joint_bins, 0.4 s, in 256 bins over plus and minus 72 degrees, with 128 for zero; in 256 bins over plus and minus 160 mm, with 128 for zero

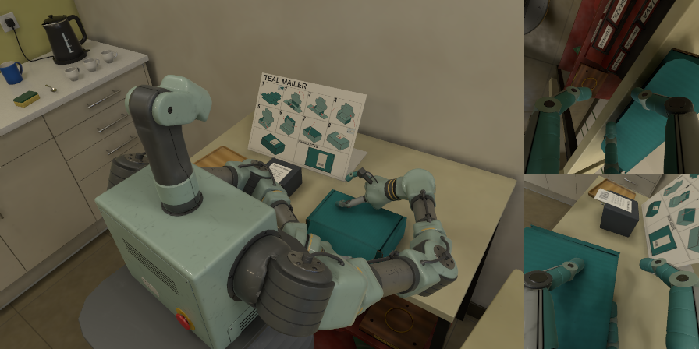R joints 56 18 -59 60 126 -76 49, 580 29 84, -5 83 -56, 99 -4 -15, 90, tips 0 -53 147, 46 27 146, -45 27 146. L joints 59 2 -104 116 81 -141 52, 373 -46 20, 54 6 -84, 33 90 28, 65, tips 0 40 146, 36 -21 147, -35 -21 146. Torso joints 400. Base. Camera -220 -469 951, 52 57 -63, 67 -73 -11

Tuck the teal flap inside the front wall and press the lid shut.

128 128 128 129 128 128 128 163 128 128 128 128 128 128 127 128 129 127 128 127 128 125 128 128 119 128 128 128 128 128 128 127 128 128 128 128 128 128
